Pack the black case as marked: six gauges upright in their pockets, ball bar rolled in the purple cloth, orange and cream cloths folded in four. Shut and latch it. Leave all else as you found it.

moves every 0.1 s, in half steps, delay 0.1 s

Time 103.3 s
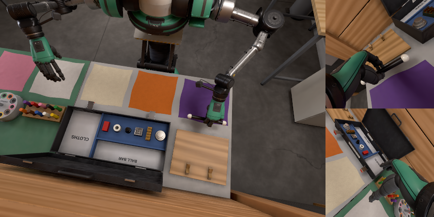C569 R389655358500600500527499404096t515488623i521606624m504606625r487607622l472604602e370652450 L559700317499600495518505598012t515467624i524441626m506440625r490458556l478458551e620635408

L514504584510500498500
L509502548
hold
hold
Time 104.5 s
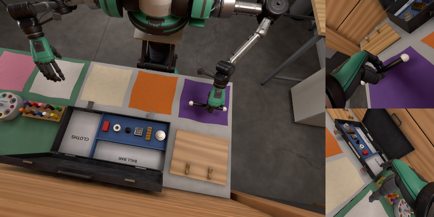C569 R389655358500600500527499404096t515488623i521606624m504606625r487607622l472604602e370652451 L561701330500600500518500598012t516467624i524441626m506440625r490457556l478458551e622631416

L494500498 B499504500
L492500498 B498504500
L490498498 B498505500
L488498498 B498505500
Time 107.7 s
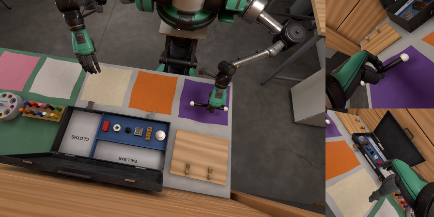C569 R428655369500600500526500404096t515488623i521606624m504606625r487607622l472604602e409652461 L562701330500600500519500598012t516467624i523441626m506441625r490457556l478458551e645646391

L464498491 B493518499
L466500491500498500500 B493518499
L466500489 B492518500
L466498491e473502473 B492517500
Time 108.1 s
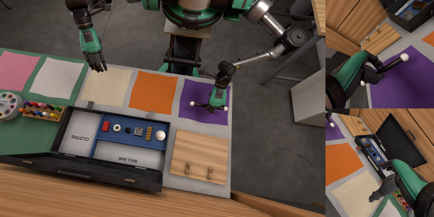C569 R435655371500600500526500404096t515488623i521606624m504606625r487607622l472604602e417653463 L563701330500600500518500598012t515467624i523441626m506441625r490457556l478458551e647649387

L464496493 B492517500
L466498493 B493517499
L464502491 B492518499
L466500491 B493517499
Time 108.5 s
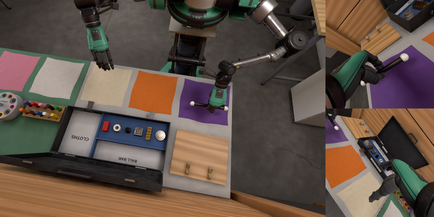C569 R442655373500600499526499403096t515488623i521606624m504606625r487607622l472604602e424652465 L563701331500600500518500598012t516467624i523441626m506441625r490457556l478458551e649649384

L466498491 B493517500
L466496491 B493517500
L466498491 B492517500
L468498491 B493516499
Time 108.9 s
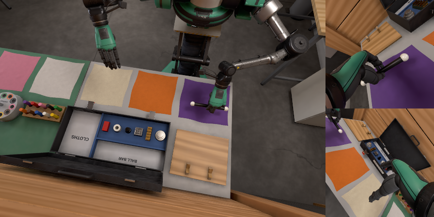C569 R449655374500600500526500403096t515488623i521606624m504606625r487607622l472604602e432652467 L563701331500600500518500598012t516467624i523441626m506441625r490457556l478458551e650651382

L470498491 B493516500
L468498491 B493516500
L468498491 B493516500
L470498493 B494515499
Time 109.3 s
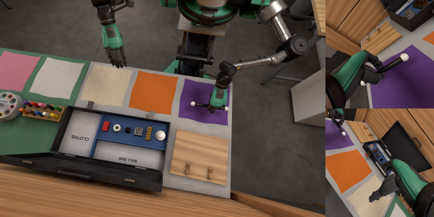C569 R456655376500600500526499403096t515488623i521606624m504606625r487607622l472604602e438652469 L563701331500600500518500598012t516467624i523441626m506441625r490457556l478458551e651652380

L470498493e472496485 B494515499
L470498493 B493514500
L470498493 B493514500
L474498493 B494514500
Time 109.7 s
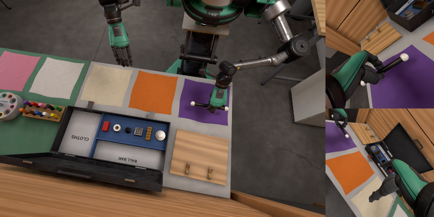C569 R462655378500600500526500403096t515488623i521606624m504606625r487607622l472604602e444652471 L563701331500600500518500598012t516467624i523441626m506441625r490457556l478458551e651652379

L474498493 B495513499
L476498493 B495513499
L476500493 B495512500
L476498495 B495512500
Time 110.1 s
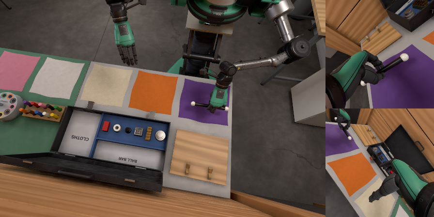C569 R468655379500600500526500403096t515488623i521606624m504606625r487607622l472604602e450652472 L564701331500600500519500598012t516467624i523441626m506441625r490457556l478458551e652652378

L478498496 B495511500
L478498496 B495511499
L480498496 B496510500
L482498496 B496509500
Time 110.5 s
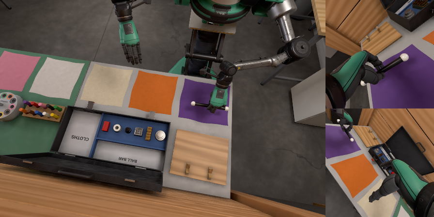C569 R472655381500600499526499403096t515488623i521606624m504606625r487607622l472604602e455652473 L564701331500600500519500598012t516467624i523441626m506441625r490457556l478458551e652653378

L484498494 B496508500
L484498496 B496508499
L486498498 B497508500
L486498498t503470487i498518493 B497507500
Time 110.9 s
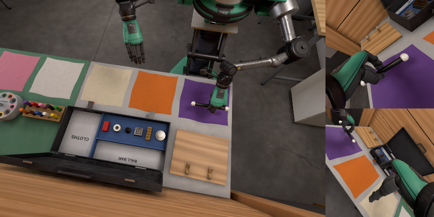C569 R476655382500600499526499403096t515488623i521606624m504606625r487607622l472604602e458652474 L564701331500600500519500598012t516467624i523441626m506441625r490457556l478458551e652653378

L488500496 B497506500
L488498496 B498505500
L490498500 B498505500
L492498498 B498504500
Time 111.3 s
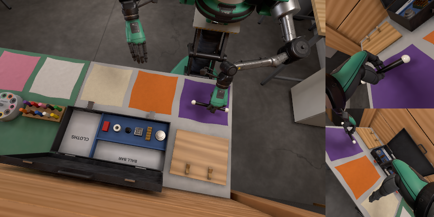C569 R478655382500600499526499403096t515488623i521606624m504606625r487607622l472604602e460652475 L564701331500600500519500598012t515468624i526442626m506440625r490457556l478458551e652653379

L494500498 B498504500
L496498500
L496498500 B499502500
hold
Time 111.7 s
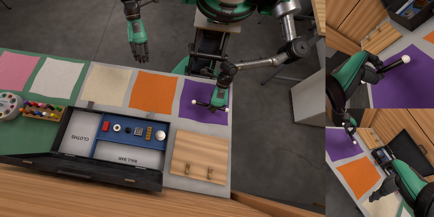C569 R479655382500600499526499403096t515488623i521606624m504606625r487607622l472604602e462652475 L564701331500600500519500598012t515468624i526442626m506440625r490457556l478458551e652653379

L496498500t505470488i495517493
hold
hold
hold
